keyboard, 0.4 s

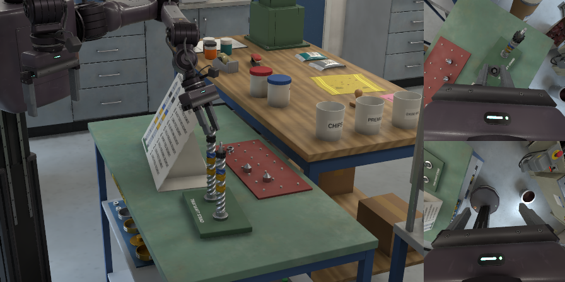R -342 456 1253, 0 100 0, -58 0 -82, 110. L -2 671 1626, 36 86 -35, -69 0 -72, 26. Base. Camera 924, 0 40 92, 100 0 0

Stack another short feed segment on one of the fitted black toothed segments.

L> f6 x10
